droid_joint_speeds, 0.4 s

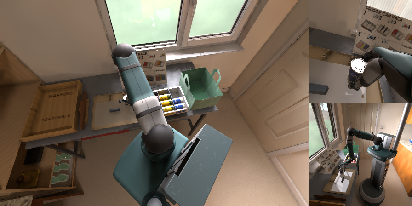R joints 28 64 120 -52 37, 512 -202 874, 40 19 -89, 55 -83 7, 76, tips 15 1 124, 21 92 126, 4 92 126. Torso joints 805. Base. Head -52 58. Camera -18 119 1742, 32 -42 -85, -79 -61 0

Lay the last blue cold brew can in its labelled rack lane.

[0.02, 0.50, -0.11, -0.94, 0.93, 0.32, 0.000, 0.016, 0.000, 0.000, -0.010, 0.000, 0.000, -0.012, 0.000, 0.000, 0.000, 0.000, 0.000, 0.00, 0.00]
